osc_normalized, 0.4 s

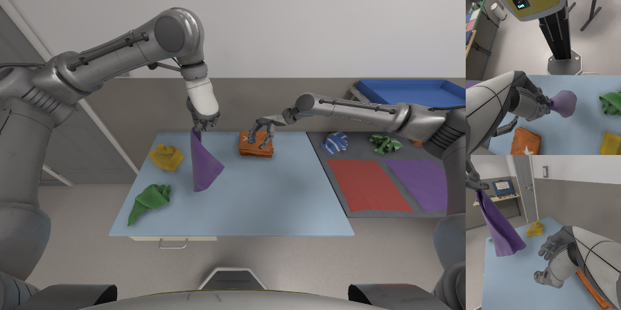R 601 -98 1050, -46 40 -79, 71 71 -5, 34, tips 14 26 134, 25 76 135, 6 76 135, -11 76 131. L 531 107 1193, 35 27 -90, 71 56 44, 0, tips 18 -47 134, 27 -56 136, 6 -48 134, -12 -51 131. Base. Head 0 48. Camera 136 -1 1497, 67 0 -75, 0 -100 0

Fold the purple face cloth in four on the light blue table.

[0.061, 0.054, -0.060, 0.073, 0.029, 0.091, 0.34, 0.000, 0.000, 0.000, 0.000, 0.000, 0.000, 0.000, 0.000, 0.000, 0.000, 0.000, 0.000, 0.022, 0.016, -0.002, -0.002, -0.001, -0.382, 1.00, 0.000, 0.000, 0.000, 0.000, 0.000, 0.000, 0.000, 0.000, 0.000, 0.000, 0.000, 0.000, 0.000, 0.000, 0.000, 0.000, 0.000]
